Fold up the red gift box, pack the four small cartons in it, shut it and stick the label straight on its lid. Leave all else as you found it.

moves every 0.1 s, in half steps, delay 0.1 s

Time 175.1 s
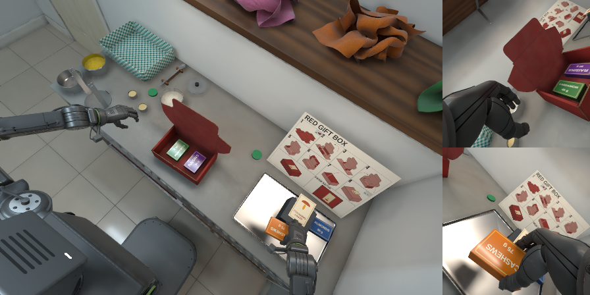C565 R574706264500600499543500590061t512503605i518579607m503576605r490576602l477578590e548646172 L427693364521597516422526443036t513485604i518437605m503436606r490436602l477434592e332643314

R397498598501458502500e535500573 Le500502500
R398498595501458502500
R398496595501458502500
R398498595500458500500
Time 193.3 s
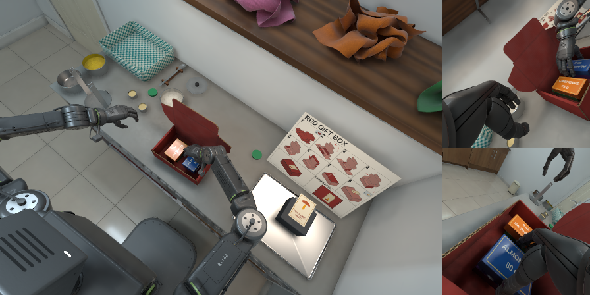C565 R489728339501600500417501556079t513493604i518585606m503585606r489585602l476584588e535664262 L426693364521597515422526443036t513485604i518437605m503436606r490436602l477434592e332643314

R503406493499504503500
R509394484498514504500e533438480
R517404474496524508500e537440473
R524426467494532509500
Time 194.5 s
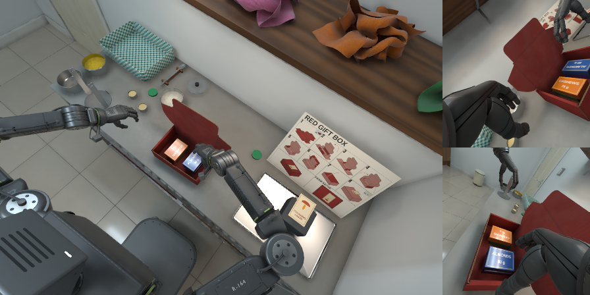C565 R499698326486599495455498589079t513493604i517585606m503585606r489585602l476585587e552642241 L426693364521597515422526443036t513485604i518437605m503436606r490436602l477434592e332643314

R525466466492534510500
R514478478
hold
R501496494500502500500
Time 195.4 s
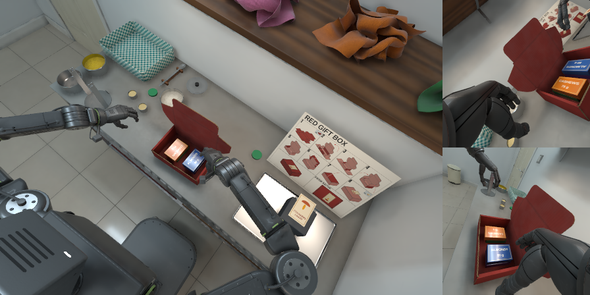C565 R503692321480598494472500596079t513493604i518585606m503585606r489585602l476585587e554639236 L426693364521597515422526443036t513485604i518437605m503436606r490436602l477434592e332643314

hold
R502500496
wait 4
R505476504502514503500t500507501i500495500m500495500r500495500l500498501
R508454509506528508500t500512501i500490500m500490500r500490500l501493503
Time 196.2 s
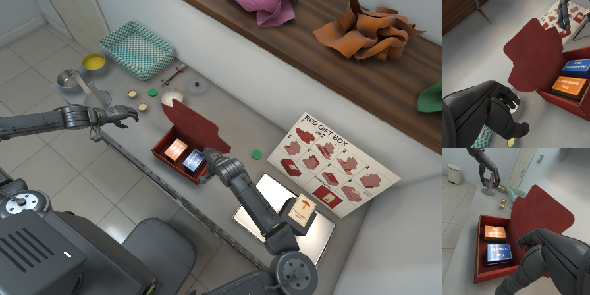C565 R503692320480598495472500596079t513493604i517585606m503585606r489585602l476585587e554639235 L426693364521597515422526443036t513485604i518437605m503436606r490436602l477434592e332643314

R511436512509538510500t500512500i500489500m500489500r500489500l501492503
R511430512509542510500t500509499i500490499m500489499r500489500l500493503e500466486
R512430514509542510500t500508500i500490500m500488500r500489500l500492502
R510430515509542510500t500511500i500489500m500488500r500489500l500488501
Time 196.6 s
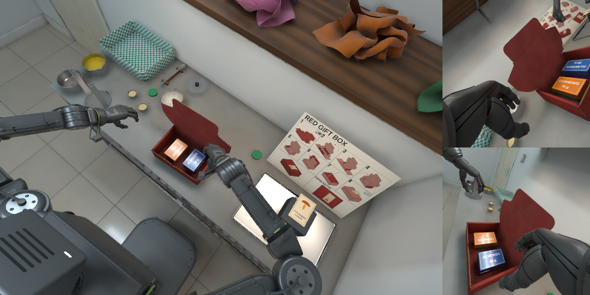C565 R505682323474597504493494600053t513507605i517571605m503572605r489572602l477577591e554633232 L426693364521597515422526443036t513485604i518437605m503436606r490436602l477434592e332643314

R509432520511542512500t500512500i500489500m500488500r500489500l500487500
R505434525511542512500i500495500m500495500r500495500l500490500
R498436540511542512500t500503500i500496500m500496500r500495500l500496500
R489442556509542511500m500499500l500498500
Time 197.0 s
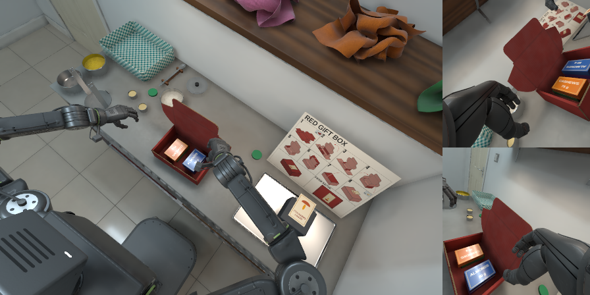C565 R506671328470594516518489598030t513518605i517561605m503560605r489561602l477563592e553630233 L426693364521597515422526443036t513485604i518437605m503436606r490436602l477434592e332644314

R476450579509540510500t500507498i500494499m500497499l500499500e464472575
R467458597508538509500t500502500i500499500m500499500
R458468610508534509500
R455478612508532509500
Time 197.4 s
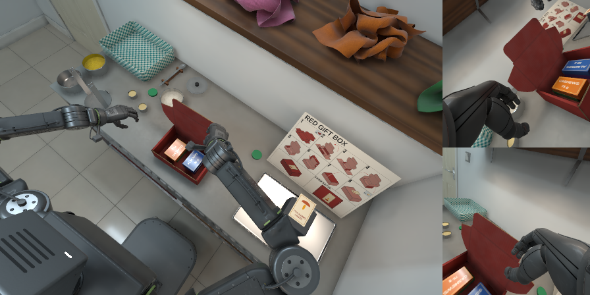C565 R501662344470591528543487589025t513521604i517558605m503559605r489559602l477561592e546625247 L426693364521597516422526443036t513485604i518437605m503436606r490436602l477434592e332643314

R454496603507526507500
R458514588506520506500e436510584
R464536565504512502500
R473552542
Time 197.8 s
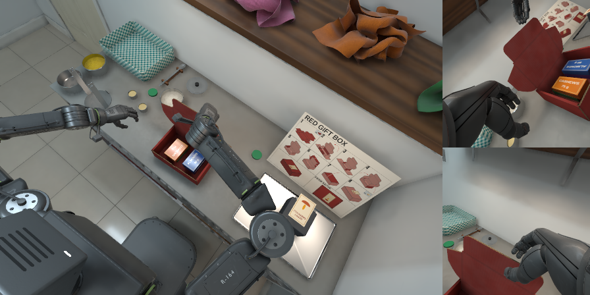C565 R495662359471589534554486583026t513520605i517559606m503559605r489559602l477561592e536626261 L426693364521597515422526443036t513485604i518437605m503436606r490436602l477434592e332643314

R483544521
hold
hold
hold
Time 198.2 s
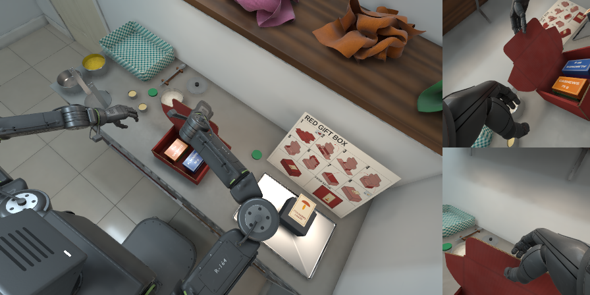C565 R492669364471589535555486582026t513520605i517559606m503559605r489559602l477561592e534630265 L426693364521597515422526443036t513485604i518437605m503436606r490436602l477434592e332643314

hold
Rt500506500i500494500m500495500r500494500l500495500
hold
Ri500494500m500495500r500494500l500495500
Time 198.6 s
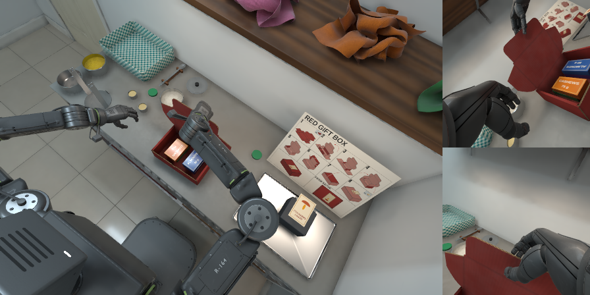C565 R492669364471589535555486582017t513525605i517554606m503555605r489554603l477557592e534630265 L426693364521597515422526443036t513485604i518437605m503436606r490436602l477434592e332643314

Rt500505500i500494500m500495500r500494500l500495500
Rt500505500i500494500m500495500r500494500l500495500
Rt500505500i500494500m500495500r500494500l500495500
Rt500506500i500493500m500495500r500494499l500495500
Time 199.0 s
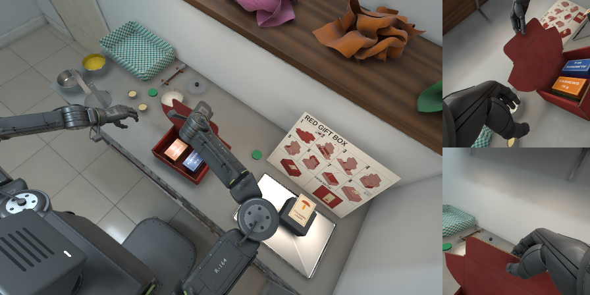C565 R492669364471589535555486582007t513529605i517548606m503550605r489548603l477552592e534630265 L426693364521597515422526443036t513485604i518437605m503436606r490436602l477434592e332643314

Rt500506500i500494500m500495500r500494499l500495500
Rt500506500i500495499m500494500l500494500
Rt500503499m500498500r500496500l500494500
Rt501518492i499489495m500497497r501498499l501493500
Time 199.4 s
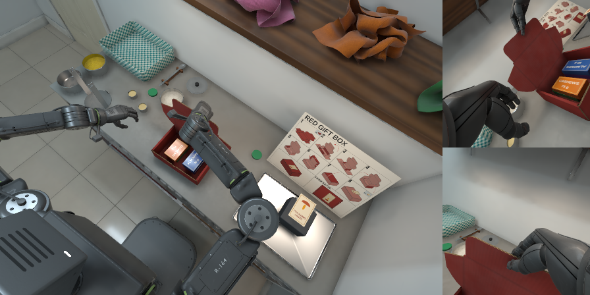C565 R492669363471589535555486582000t513532606i518545606m503544606r489543602l476545592e534630265 L426693364521597515422526443036t513485604i518437605m503436606r490436602l477434592e332643314

R499500498t504533481i498481491m501494495r501496498
Rt506541472i498476487m501490494r501494497
Ri498476487m501491495r501495497l502496498
Rr501494497
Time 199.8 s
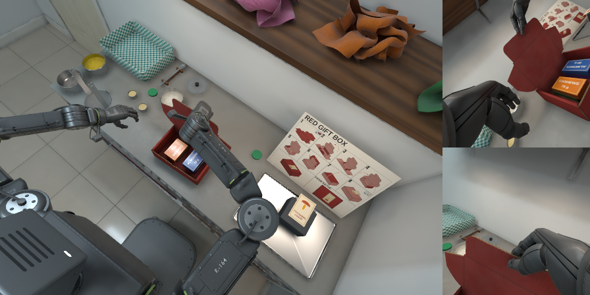C565 R492669364471589535555486583000t513534604i518544606m506544604r489543602l476542592e533630265 L426693364521597515422526443036t513485604i518437605m503436606r490436602l477434592e332643314

Rm499491495
R496498491507502496500i498475486r501495498
R491500480517502489500
R485502471527502482500
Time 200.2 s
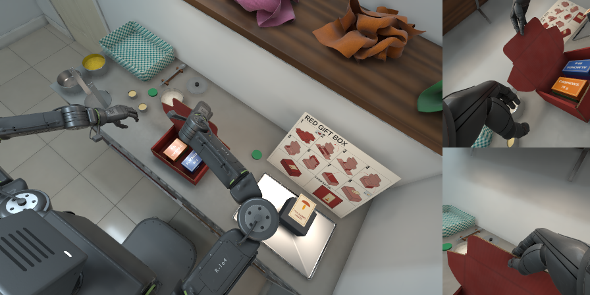C565 R491669363473589538554482582000t514535604i517544606m504544604r489542602l476542592e534630264 L426693364521597515422526443036t513485604i518437605m503436606r490436602l477434592e332643314

R482506466534500479500
R480510467539500476500e512520492
R480514467540500473500
R482520469540500473500
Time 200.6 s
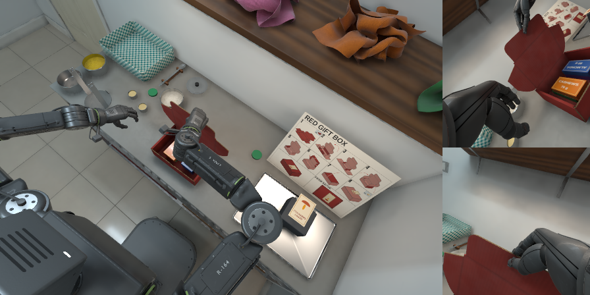C565 R488670358485582556550458576000t514535604i517545606m504544604r490542602l477541592e536633263 L426693364521597515422526443036t513485604i518437605m503436606r490436602l477434592e332644314

R484526472538500474500t504537474i498473485m500492496r501495498
R486530476539502476500
R487536477539502476500t505537474i498474486m500491495r501496498l501498500e491554516
R489542481539502476500e490554517
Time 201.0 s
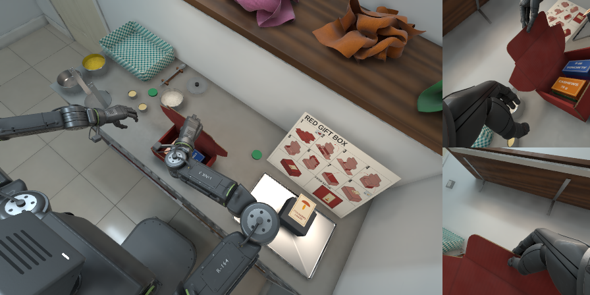C565 R485671354496568573542435563000t515536603i518546606m505544604r490542602l477542592e537639263 L426693364521596516422526443036t513485604i518437605m503436606r490436602l477434592e332644314

R492548484538500474500e489564512
R494552487538500474500e486576512
R496554491538502474500e489598502
R497550492539502476500e488608496
